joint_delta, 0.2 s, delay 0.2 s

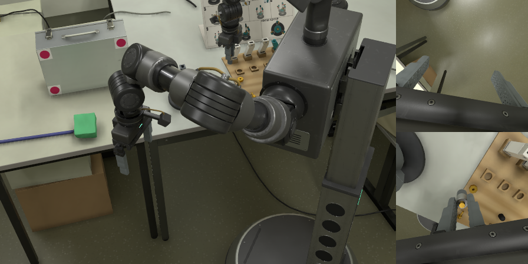R joints 92 56 -113 107 -70 -5 -34, 457 -403 152, 0 -1 -100, -9 -100 1, 19. L joints -3 135 12 122 -67 41 137, 359 455 484, 0 0 -100, 0 100 0, 110. Torso joints 772. Base. Camera -198 1213 1494, 31 -63 -71, -91 -42 -3

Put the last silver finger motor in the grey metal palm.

R519339518418481553494481 L500500500500500500500500 B500500500
